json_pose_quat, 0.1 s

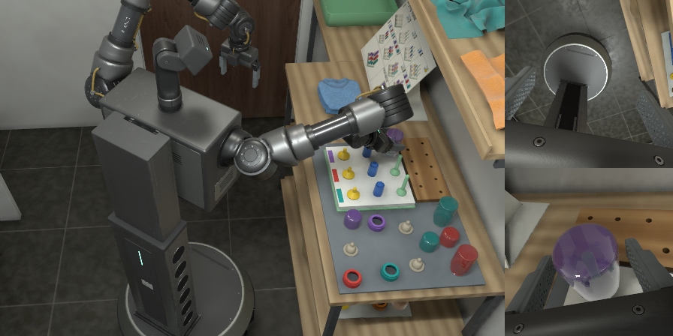R 575 -509 109, 73 -47 -50, -55 -84 0, 76. L 387 -10 286, 0 0 -100, 0 -100 0, 110. Base. Camera -781 -737 1458, 56 32 -76, 52 -85 2
{"right": {"position": [0.575, -0.509, 0.109], "rotation": [0.141, 0.829, -0.247, 0.481], "gripper": 0.076}, "left": {"position": [0.387, -0.010, 0.286], "rotation": [0.000, -1.000, 0.000, 0.001], "gripper": 0.110}, "base": [0.000, 0.000, 0.000]}

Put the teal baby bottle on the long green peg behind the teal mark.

{"right": {"position": [0.561, -0.500, 0.149], "rotation": [0.142, 0.829, -0.248, 0.481]}, "left": {"position": [0.387, -0.009, 0.286], "rotation": [0.000, -1.000, 0.000, 0.000]}}
